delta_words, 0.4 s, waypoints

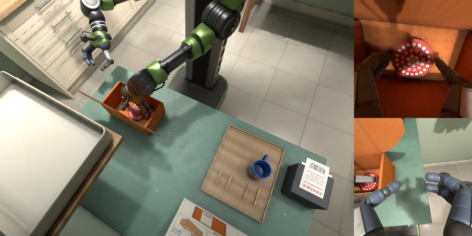R -375 602 505, -36 70 -61, -86 0 50, 45, tips 0 -32 129, 12 31 131, -12 30 130. L -217 728 363, -7 99 -12, -87 0 50, 99, tips 0 58 145, 12 -56 147, -12 -60 146. Base. Camera 753, -5 91 40, 100 5 0

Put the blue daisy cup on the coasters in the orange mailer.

R right 0 tipaway 0 open 1t500500500i500500500m500501500 L right 13 up 106 tipnear 7 ccw 1 tipleft 4 close 1t500501500i500499500m500503500 B500500500
